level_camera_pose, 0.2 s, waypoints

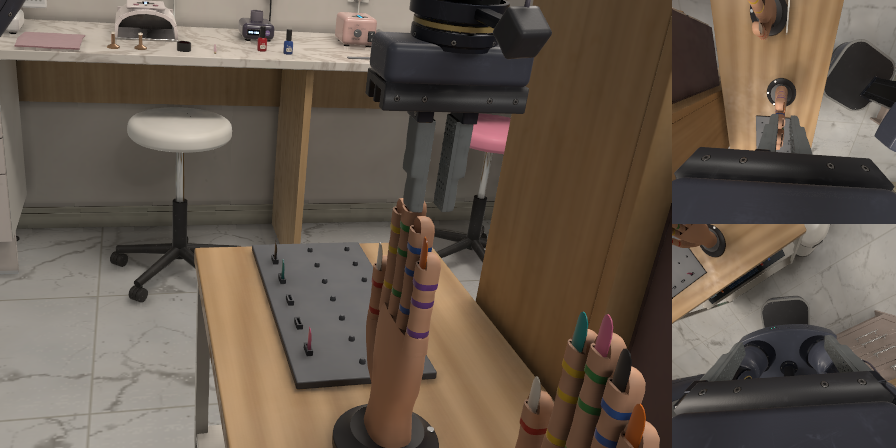R -202 50 372, 0 100 0, -18 0 -98, 110. L 94 216 553, 0 100 0, -97 0 -24, 15. Camera 493, 4 41 91, 100 -9 0
R449512343500600500482500402110 L524554388500600500403500476015

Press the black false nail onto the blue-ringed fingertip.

L520551397500600500403500476015
